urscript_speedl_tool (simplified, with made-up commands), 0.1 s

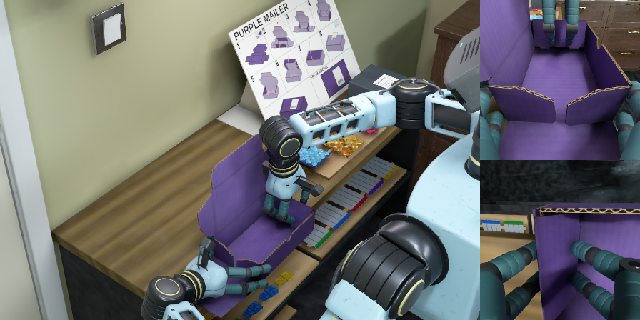R 111 1041 1191, 13 98 16, -60 20 -77, 23, tips 18 -21 130, 19 18 129, -19 18 129, -19 -21 131. L 0 1052 1048, 59 30 75, 79 -1 -62, 112, tips 18 70 129, 19 -71 129, -19 -69 129, -19 69 130. Base. Camera 1879, 0 61 80, 100 -1 0

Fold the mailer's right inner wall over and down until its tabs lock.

right: speedl(in_tool([0.002, 0.002, -0.008, -0.02, 0.00, -0.04]), a=5)
right: rq_move(203)
right: set_thumb([0.000, 0.000, 0.000])
right: set_index([0.000, 0.000, 0.000])
right: set_middle([0.000, 0.000, 0.000])
right: set_ring([0.000, 0.000, 0.000])
left: speedl(in_tool([0.000, 0.000, 0.000, 0.00, 0.00, 0.00]), a=5)
left: rq_move(4)
left: set_thumb([0.000, 0.000, 0.000])
left: set_index([0.000, 0.000, 0.000])
left: set_middle([0.000, 0.000, 0.000])
left: set_ring([0.000, 0.000, 0.000])
set_base([0.000, 0.000, 0.00])
